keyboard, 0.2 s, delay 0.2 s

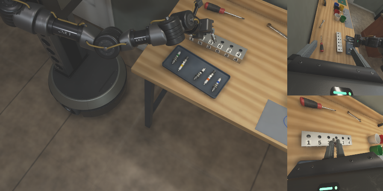R 272 950 743, 66 68 33, 75 -57 -33, 9. L 199 724 1026, 59 56 -59, -64 -13 -76, 110. Camera 1081, -1 91 42, 100 1 0

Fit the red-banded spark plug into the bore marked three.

R> d9 f6 w8 i10 e12 j4 x9
